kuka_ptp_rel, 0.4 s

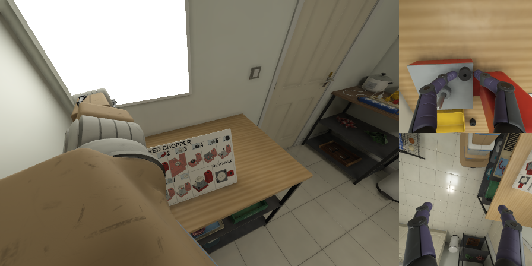R joints 150 -10 -146 63 -68 81 56, 410 -138 560, 0 0 -100, 0 100 0, 126, tips 0 -74 146, 0 74 147. L joints -31 84 -57 50 -1 35 -107, -1 745 59, 0 -1 -100, 97 -23 0, 33, tips 0 25 146, 0 -24 147. Torso joints 683. Base. Head 57 40. Camera 59 76 722, 41 64 -65, 84 -54 0

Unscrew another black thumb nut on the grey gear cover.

L: PTP_REL {A1 0.22, A2 -0.19, A3 -0.03, A4 -0.20, A5 -0.24, A6 0.03, A7 -0.25}
L: GRIP(22.4)
L: SET_thumb({thumb_x 0.0, thumb_y -6.2, thumb_z 0.0})
L: SET_index({index_x 0.0, index_y 5.3, index_z 0.0})
